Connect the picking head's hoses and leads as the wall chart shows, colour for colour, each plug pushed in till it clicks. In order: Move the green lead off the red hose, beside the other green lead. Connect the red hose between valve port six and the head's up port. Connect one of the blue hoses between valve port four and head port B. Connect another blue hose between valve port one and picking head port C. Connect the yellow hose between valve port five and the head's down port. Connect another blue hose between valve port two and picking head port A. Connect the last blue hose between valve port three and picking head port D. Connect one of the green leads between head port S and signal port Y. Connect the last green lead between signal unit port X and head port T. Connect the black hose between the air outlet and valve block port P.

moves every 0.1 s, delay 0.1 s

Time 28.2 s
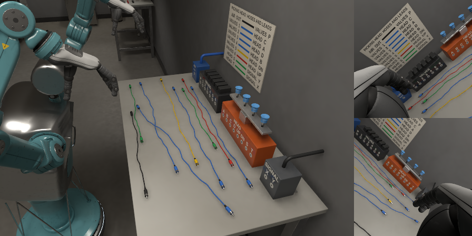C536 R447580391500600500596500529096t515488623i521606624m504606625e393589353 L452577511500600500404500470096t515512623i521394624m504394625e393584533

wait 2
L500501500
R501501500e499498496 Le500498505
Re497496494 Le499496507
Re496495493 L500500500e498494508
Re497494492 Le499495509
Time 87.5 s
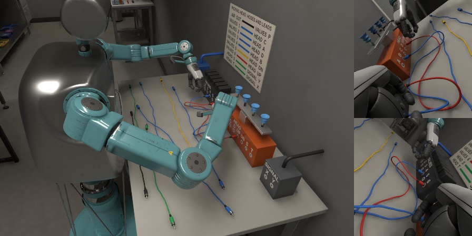C536 R544657453503600508512492599005t518532606i518562608m507543574e512622364 L526657526501600492439506579005t518468606i518439608m507457572e446622560

R501499461499519502500e488494463 L490499509501481501500
R501500461499520502500 L490500509501481501500
R502501461499520501500t500499500 L490501509501481501500t500501500i500499499
R502501461499519501500 L491501509500481501500
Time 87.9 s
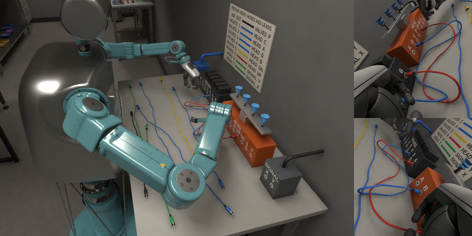C536 R544657437502600506540493592005t517532606i518562608m507543574e507621348 L522657530501600494419504559005t518468606i518439608m507457574e436620564

R502502461498519502500 L491500509500481500500
R502501461498519502500 L491501509501481501500
R501501461499519502500i500501500 L490501509501481501500
R501502460499519501500 L490501509501481501500
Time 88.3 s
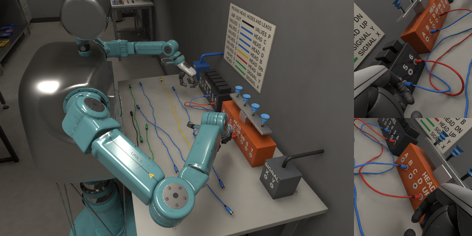C536 R545657420502600504564496577006t517532606i518562608m507543574e500619336 L518657534501600495406503534006t518469606i518438608m507457574e428617567

R502502459498520501500 L489501511501481501500
R502502458498520502500 L489502512501481501500
R502502457499519502500t500499500 L488503512501481501500t500501500i500499500
R502503455499519501500 L486503513502481501500
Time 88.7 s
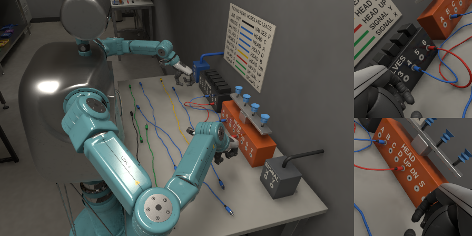C536 R546658403501600502583499556006t517532606i518563608m507543574e492615325 L513658539501600497400502507007t518469606i518438608m507457574e422615569

R502503454499518501500 L485504514502482501500e487489504
R502503454499517501500 L484504516501483501500
R502504458499514501500 L483505517500486501500
R502504463499510501500 L482505517500490501500
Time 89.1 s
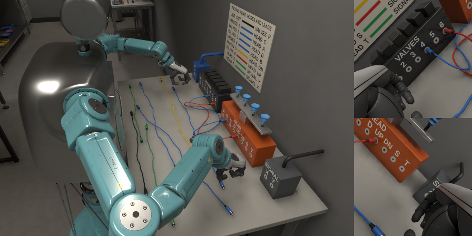C536 R547659384500600501594500533007t518531606i518563608m507543574e482609317 L507659545501600499402501482008t518469606i518437608m507457574e416611570

R501504474499506501500 L487504513501494501500
R500502488 L494502506
R500501497 L498501502
hold
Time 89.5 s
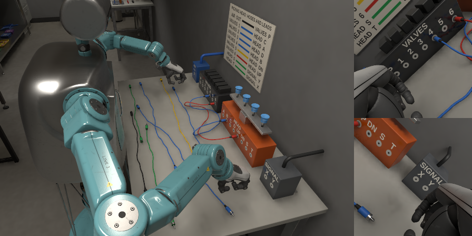C536 R547660375499600500597501526007t518531606i518563608m507543574e477604313 L502661549500600500403500475008t518469606i518437608m507457574e411607571

L500500500
B499501500
B499510500
B500524500
B500535501
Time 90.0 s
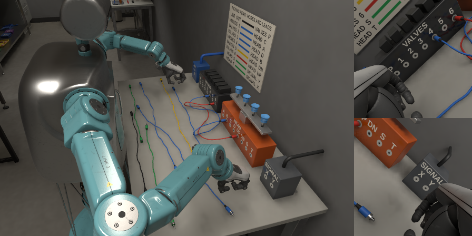C536 R547661376499600500597501526007t518531606i518563608m507543574e477604314 L502660550500600500403500475008t518469606i518437608m507457574e411606573

B500536501
B500527501
hold
hold
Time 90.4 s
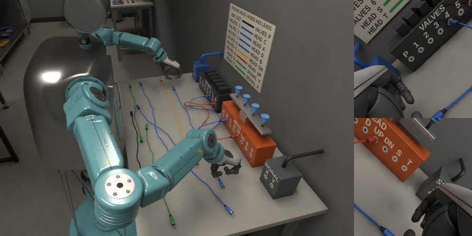C536 R543660391499600500596501526007t518531606i518563608m507543574e474604328 L498661565500600500403500475008t518469606i518437608m507457574e407606586

L500499498500500500500
L500500500
hold
hold
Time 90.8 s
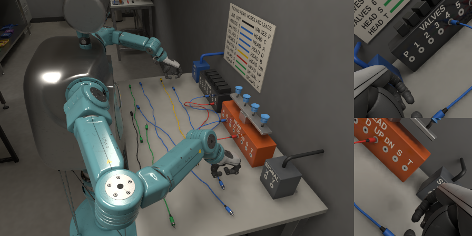C536 R544660390499600500596501526007t518531606i518563608m507543574e474604328 L498661564500600500403500474008t518469606i518437608m507457574e407606586

hold
R499508504 L501507495
R498516509 L502516491
R498524511500501499500 L503524488
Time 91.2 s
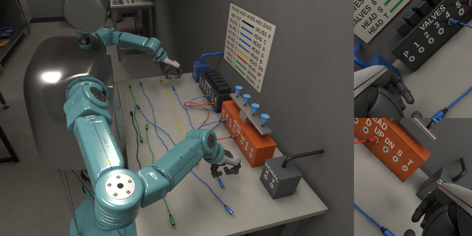C536 R543661391499600500596501526007t518531606i518563608m507543574e474604328 L498661564500600500403500475008t518469606i518437608m507457574e407607586

R498526511 L504526487
R498526509 L503525489
R498522506 L502521493
R499517503 L501517496501500500500
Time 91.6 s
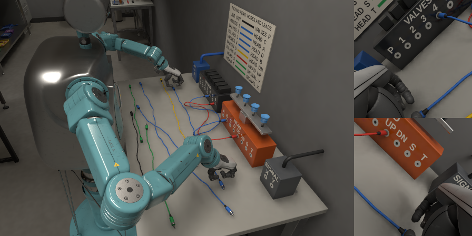C536 R543672395499600500597501525007t518531606i518563608m507543574e476611331 L500672559500600499403500475008t518469606i518437608m507457574e410614584

R499513501 L500512498
R500507501 L500507499
hold
hold
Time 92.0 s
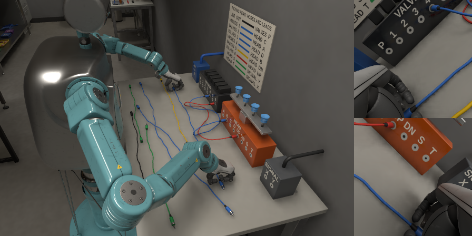C536 R542677396500600500597500526007t518531606i518563607m507543574e476613332 L500677558500600500403500475008t518469606i518437608m507457574e411618583

Rt500502500i500498500 Lt500497500i500502500
Rt500505500i500496500 Lt500495500i501504500
Ri500496500
Ri500496500 Li501504501
Rt500502500i500496500 Li500504501
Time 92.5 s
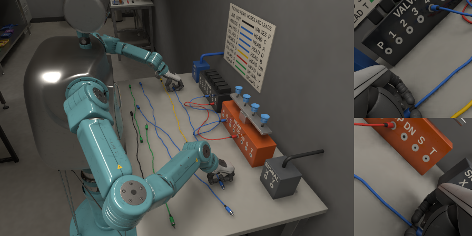C536 R542677396500600500597500526002t518534606i518560607m507543574e476613332 L500677558500600500403500475002t518465606i519440607m507457574e411618583

Ri500496500 Lt500499500i500504500
Rt500502500i500496500 Lt500498500i500505500
Rt500502500i500496500 Lt500497500i501505500
Rt500500499i500499499 Lt500501500i500501500
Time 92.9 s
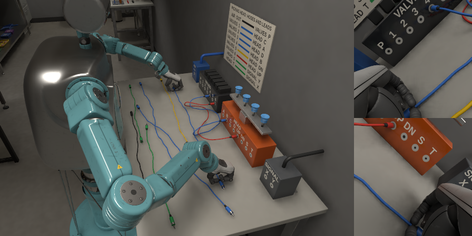C536 R542677396500600500597500526000t517536606i519556607m507543574e476613332 L500677558500600500403500475000t518464607i519444608m507457574e411618583

R500500500t501506497i501494497m500500498 L500500500t501496497i501505497m500500499
R500499500t501511494i502489494m500500497 L500499500t501490494i502510494m500500497
R500498500t502513493i503488493m500500497 L500498500t501486492i502512492
R500497500t501508496i501492496m500500497 L500497500t501491496i502508496m500500497
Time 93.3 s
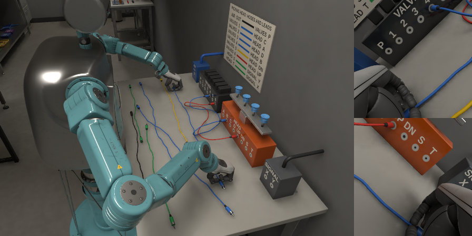C536 R542677396499600500597501525000t518538606i519553607m507543572e476613332 L500677558500600500403500475000t518463606i519447607m507457573e411618583

R500492501t501505498i500495498m500500497 L500492499t501495498i501505498m500500497
R500486502500499499500m500500497 L501486498500501500500m500500497
R499479506500496500500m500500497 L502479494500504500500m500500497
R498475510500494500500t501506497m500500497 L503474490500506500500t501494498m500500497
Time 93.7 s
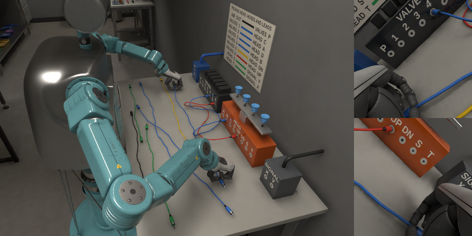C536 R542674396500600500597500526000t517538606i519553608m507544568e476612331 L500674557500600500403500475000t518462606i520447608m507456569e411616584

R497474513500493501500 L503474487500507500500
R497477513501493501500m500500497 L503477488500507500500t501494497m500500497
R498486509501495500500 L502486492499505500500
R499495503500498500500 L501495497
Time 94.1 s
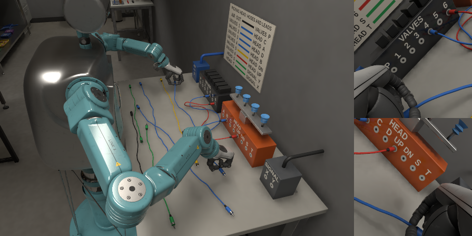C536 R541664401499600500594501535000t517538606i519553608m507544565e478610332 L501663553500600501401500484000t517462606i519447608m507456566e413614584

Rm500501499 Li501506496m500499498
hold
hold
R501499510500494500500 L503500499500506499500
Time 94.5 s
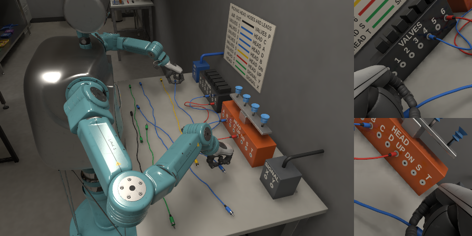C536 R541662402499600500593501537000t517538606i519553608m507544563e478610332 L501662552500600500401500486000t517462606i519447608m507456563e413614584

R501499520500487500500 L506499499500513499500
R501499526500483500500 L508499500500517500500
R501499527501482500500 L508499499500518500500
R501499528501482499500 L509499498500518500500t501493497i501507496
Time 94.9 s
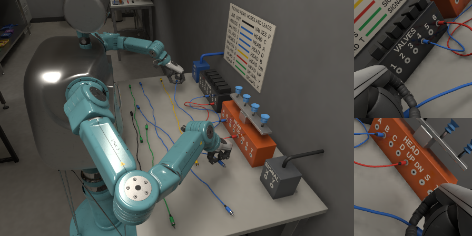C536 R541662409499600500586501550000t517538606i519553608m507544563e481612335 L503662552500600500400500501000t517462606i519447608m507455563e413613585

R501499528500482499500 L509499498500518500500t501494497
R501499528500482500500 L509499499500519500500
R502500528501481500500e517505517 L509499499500519499500t501493497
R502500528501481500500 L510499499500519499500t501491496i502509495
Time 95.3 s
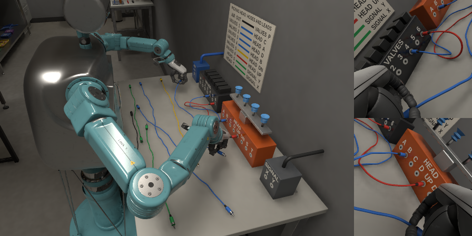C536 R541662420500600500570500571000t517538606i519553608m507544563e487616341 L507662551500600500404500528000t517462606i519447608m507455563e417614584

R502500527500482500500 L510500499500518500500t501490495i502510494
R502500528500482500500 L510501500500518500500t502489494i503511493
R502500528500482499500 L510501499501519500500t502489494i502511493
R503500528501482499500 L510500499501519500500t502492496i502509495
